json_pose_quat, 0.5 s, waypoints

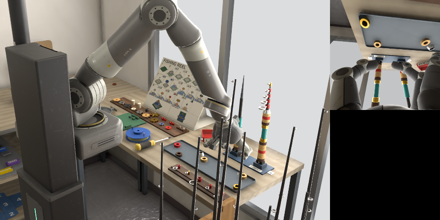R 524 -311 116, 47 -1 -88, 4 100 1, 32, tips 0 -29 158, 30 122 159, 0 26 160, -30 122 159. Base. Camera -603 -1043 856, 65 65 -39, 71 -70 1
{"arm": {"position": [0.524, -0.311, 0.116], "rotation": [0.244, 0.020, 0.970, 0.001], "gripper": 0.032, "thumb": [0.000, -0.029, 0.158], "index": [0.030, 0.122, 0.159], "middle": [0.000, 0.026, 0.160], "ring": [-0.030, 0.122, 0.159]}, "base": [0.000, 0.000, 0.000]}

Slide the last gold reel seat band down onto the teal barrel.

{"arm": {"position": [0.468, -0.369, 0.058], "rotation": [0.234, 0.007, 0.972, 0.008], "index": [0.030, 0.126, 0.155], "ring": [-0.030, 0.125, 0.156]}}
